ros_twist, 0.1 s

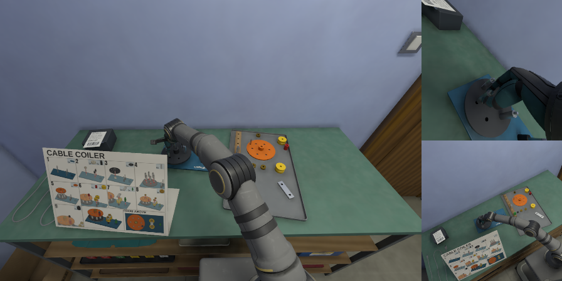R 605 347 93, -7 16 -99, 97 26 -3, 4, tips 13 26 104, 14 49 106, 6 38 53. Base. Camera 23 158 676, 74 -1 -68, -2 -100 0

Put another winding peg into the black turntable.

twist: {linear: {x: -0.004, y: 0.000, z: -0.017}, angular: {x: 0.00, y: 0.00, z: 0.00}}
gripper: {position: 0.000}
thumb: {thumb_x: 0.000, thumb_y: 0.000, thumb_z: 0.000}
index: {index_x: 0.000, index_y: 0.000, index_z: 0.000}
middle: {middle_x: 0.000, middle_y: 0.000, middle_z: 0.000}
cmd_vel: {linear: {x: 0.000, y: 0.000}, angular: {z: 0.00}}
